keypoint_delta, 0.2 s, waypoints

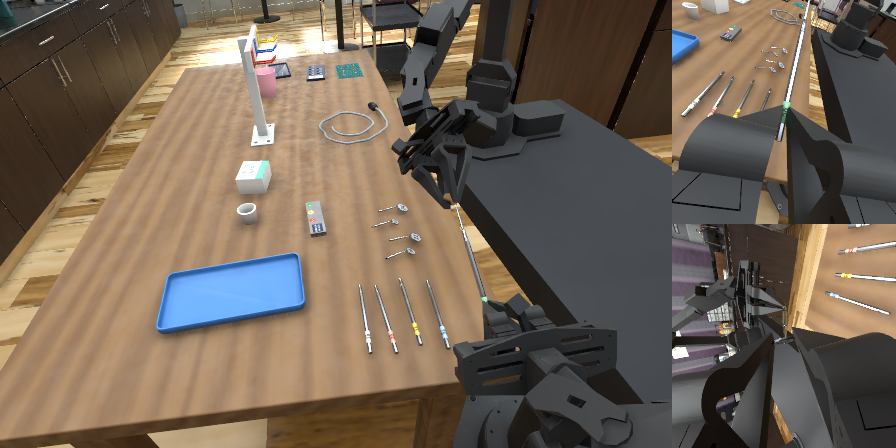R 132 322 424, 14 49 -86, -41 82 40, 18. L 155 391 288, -12 44 89, 99 -2 14, 5. Camera 1315, -5 64 76, 100 7 0

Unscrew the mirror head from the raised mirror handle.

R501499500509511507490489491 L500500500495500499504499501
